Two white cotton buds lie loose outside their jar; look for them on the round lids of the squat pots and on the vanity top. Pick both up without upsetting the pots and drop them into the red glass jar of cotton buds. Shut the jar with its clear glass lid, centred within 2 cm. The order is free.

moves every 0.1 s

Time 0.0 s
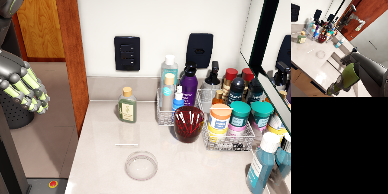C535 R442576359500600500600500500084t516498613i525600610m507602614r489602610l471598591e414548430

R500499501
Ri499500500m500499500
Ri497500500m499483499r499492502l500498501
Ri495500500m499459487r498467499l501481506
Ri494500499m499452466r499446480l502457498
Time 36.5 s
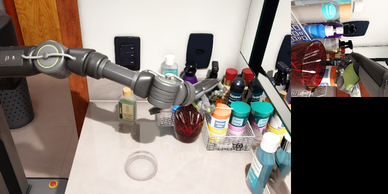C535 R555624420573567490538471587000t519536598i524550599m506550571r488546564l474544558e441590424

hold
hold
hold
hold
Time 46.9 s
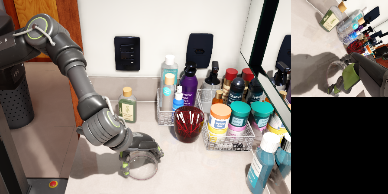C535 R499650389513598488567500574083t516499612i525599609m506597614r489597612l471592594e437575430

Rt499507500
R500501501500500500500
hold
hold
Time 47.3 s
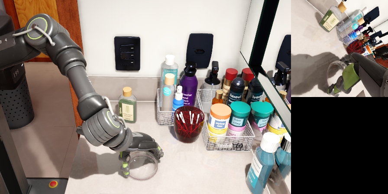C535 R499650389513598488567500574082t516499612i525598609m506597614r489596612l472592594e437575430

R500491502r500499500
R501481503
R506465507
R511455512
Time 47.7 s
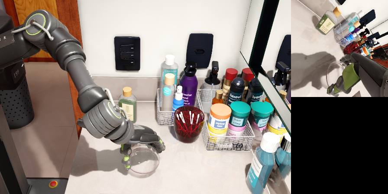C535 R500642391513598488567500574082t517499612i525598609m506597614r489595612l472592594e436573431

R517448518
R521449523
R528457529
R534468534500499500500t497506500r500499500
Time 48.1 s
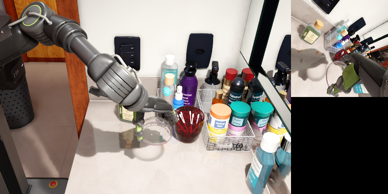C535 R509624399513598488567500574082t517499612i525598609m506597614r489595612l472592594e434569435

R539482539t497508500r500498500
R541492540500498500500
R540498539t498508500m501484501
R536499535501498499500
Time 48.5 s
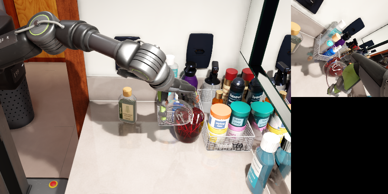C535 R525621414512599488565501576083t516499612i525598609m506597614r488595611l472592594e437575433

R529502529r500497501
R523504524
R514510516
R507512508t498507500r500499500
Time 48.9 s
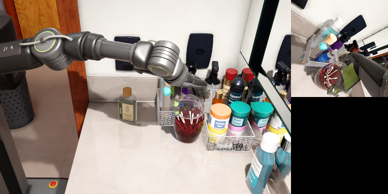C535 R533624422513599489565500576083t516499612i525598609m507597614r488594612l472592594e440584427

R502509503
hold
R499500501
hold
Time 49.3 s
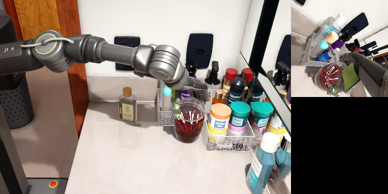C535 R533626422513599489565500576083t516498612i525598609m507597614r488594612l472592594e440585427

hold
Rt499508500r500498500
hold
hold
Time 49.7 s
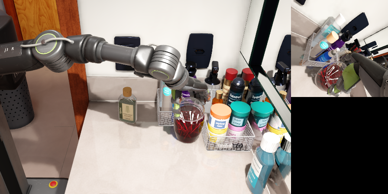C535 R533626422513599489565500576083t516498612i525598609m507597614r488594611l472592594e440585427

R499501501r500497501
R499503501
R499504501
R499503501
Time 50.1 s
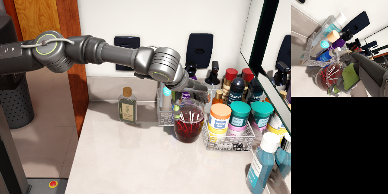C535 R534627422513599489565500576083t516498612i525598609m507597614r488593612l472592594e440586427

R498503501
R498503501m499484500r501499500
R499503501
R499502501
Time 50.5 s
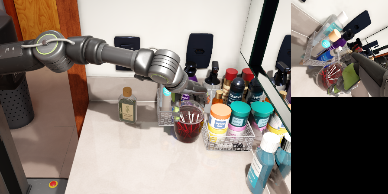C535 R533629422513599489565500576083t516498612i525598609m506596614r488594612l472592594e441586428

R499503501
R499504501
hold
R499499501
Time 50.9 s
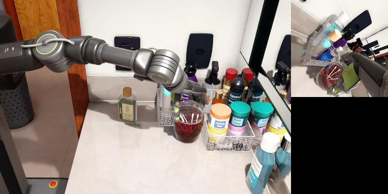C535 R533629422513598489565500576083t515498612i525598609m506597614r488594612l472592594e441586428

hold
R500499501m501485500r500498500
hold
hold
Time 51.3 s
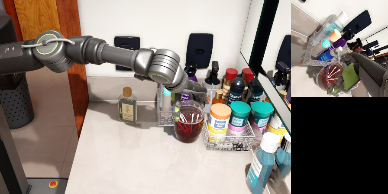C535 R533629422513599489565500576083t516498612i525598609m507597614r488594611l472592594e441586428

Rm500485500r501497501
hold
hold
hold
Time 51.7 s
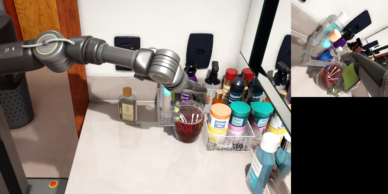C535 R533629422513599489565500576083t516498612i525598609m507597614r489594612l472592594e441586428

Rt500506500m500487500r500499500
Rt500502500m500495500
Rt500499500m500501500r500501500
Rt500499500i500502499m500501500r500500501l500501500
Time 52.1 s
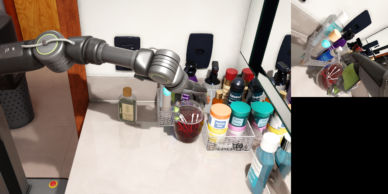C535 R533629422513599489565500576084t516497612i525598609m507598614r488595612l472592594e441586428

Rt500498500i500503499m500502501r500502500l500502499
Rt500498500i500504498m500502500
Rt500494498i500506496m500506499r500505498l499505497
Rt500491495i500512493m500512494r500514493l498510494
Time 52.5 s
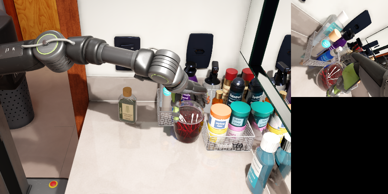C535 R533629422513599489565500576084t516493611i525603607m507602614r488595612l471594593e441586428

Rt500493496i500511494r500517492l498510493
Rt500497497m500507496r500512494
Ri500502500r500508495
Ri500498502r500505496
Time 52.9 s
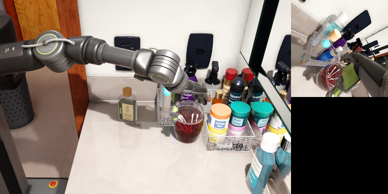C535 R533629422513599489565500576084t516489608i525613602m507611609r489607608l470601589e441586428

Ri500497502l499503498
Ri500497502r500504497
R499497500l499503498
R498489501499499499500l499503497
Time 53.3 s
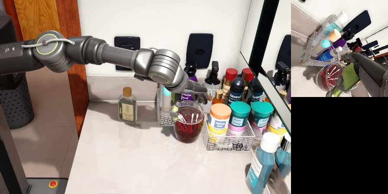C535 R534629422513599489565500576084t516489608i525610604m507611609r489608607l469604587e441586428

R497479501498499498500r500500499
R491465500497499496500r500503497
R483458499496500496500r500504497
R472458496497500497500r500505497
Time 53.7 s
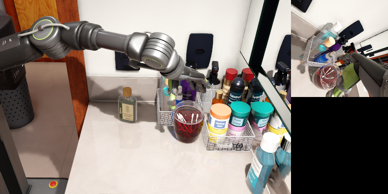C535 R530616421518597486564500577084t516489608i525609605m507611609r489608607l469604587e438578433

R463466494498500498500r500504497
R460474492
R463480492
R468484494r500500499e481477511
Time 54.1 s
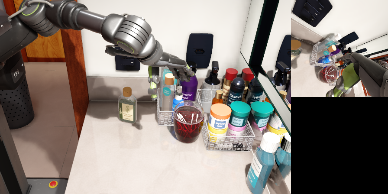C535 R516607418520597485564499577084t516489608i525609605m507611609r489608607l469604586e431566444

R474488495r500503497e482478505
R483492498r500504497e488484501
hold
R498499501
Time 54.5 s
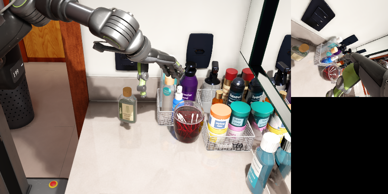C535 R511604417519597485564499577084t516489608i525609605m507611609r489608607l469604586e426560445

Rr500500499
Rr500503498
Rr500500499
Rr500505497
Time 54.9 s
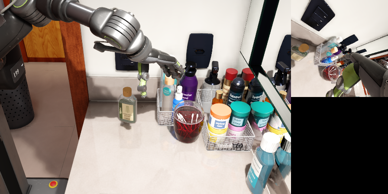C535 R511604417519597485564500577084t516489608i525609605m507611609r489606608l469605586e426560445

hold
hold
Rl500501499
hold
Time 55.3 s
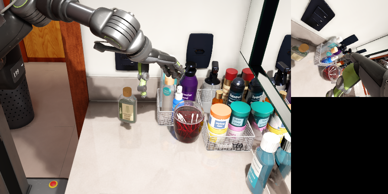C535 R511604417519597485564500577084t516489608i525609605m507611609r489608607l469605586e426560445

hold
Rr500500499
Rr499503497
Rr499504497
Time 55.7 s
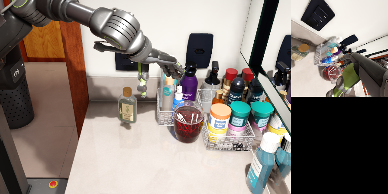C535 R511604417519597485564500577084t516489608i525609605m507611609r489607608l469604586e426560445

Rr500505497
Rr500504497
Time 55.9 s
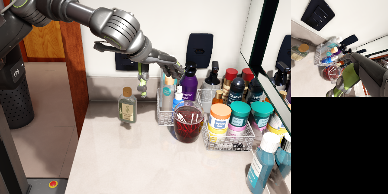C535 R511604417519597485564500577084t516489608i525609605m507611609r489608607l469605586e426560445

hold
Rr500500499
Rr500503497
Rr500504497
Rr500505497
Rr500504497
hold
hold
Rr500500499
Rr500503497
Rr500504497
hold
hold
Rr500500499
Rr499503498
Rr500500499
Rr500505497
Rr500505497
hold
hold
Rr500500499
Rr500500499
Rr500504497
hold
Rr500506496
hold
Rr500500499
Rr499503498
Rr500500499
Rr499505497
Rr500505497
hold
Rr500504497
Rr500500499
Rr500503497
Rr500504497
hold
hold
Rr500500499
Rr500503497
Rr500500499
Rr500505497
hold
hold
hold
Rr500500499
Rr500500499
Rr500500499
Rr499505496
hold
Rr500506496
Rr500505497
Rr500500499
Rr500504497
Rr500504497
hold
Rr500504497
hold
Rr500500499
Rr500503497
Rr500504497
Rr500505497
hold
hold
Rr500500499
Rr500503497
hold
hold
hold
Rr500500499
hold
hold
Rr499506496
Rr499506496
Rr499506496
Rr500504497
Rr500504497
Rr500503497
Rr500500499
Rr500503497
Rr500504497
hold
Rr500504497
Rr500500499
Rr500503497
Rr500504497
Rr500505497
Rr500504497
hold
hold
Rr500500499
Rr500503497
Rr500504497
hold
hold
Rr500500499
Rr500503498
Rr500500499
Rr499505497
hold
hold
Rr500504497
Rr500500499
Rr500500499
Rr500504497
hold
Rr500506496
Rr500504497
Rr500500499
Rr500503497
Rr500504497
hold
Rr500504497
Rr500500499
Rr500503497
Rr500504497
Rr500505497
Rr500504497
Rr500500499
Rr500500499
Rr500504497
hold
hold
hold
Rr500500499
Rr500503498
Rr500500499
Rr500505497
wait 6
Rr500500499
Rr499503497
hold
hold
Rr500504497
done
